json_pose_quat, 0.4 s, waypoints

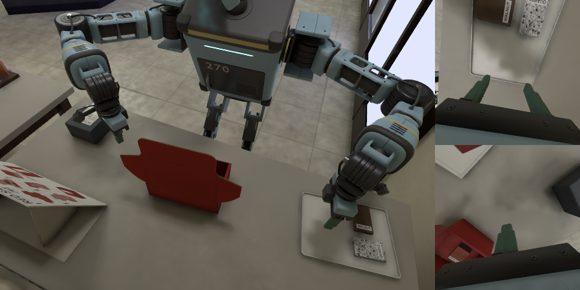R 491 -265 135, 0 -1 -100, -48 -88 1, 0. L 510 426 116, -1 0 -100, 100 8 -1, 72. Base. Camera 937 205 778, -63 -18 -76, -32 95 4
{"right": {"position": [0.491, -0.265, 0.135], "rotation": [0.005, 0.969, -0.246, 0.002], "gripper": 0.000}, "left": {"position": [0.510, 0.426, 0.116], "rotation": [0.005, -0.678, -0.735, 0.004], "gripper": 0.072}, "base": [0.000, 0.000, 0.000]}

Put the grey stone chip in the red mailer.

{"left": {"position": [0.535, 0.563, 0.106], "rotation": [0.003, -0.672, -0.741, 0.003]}}
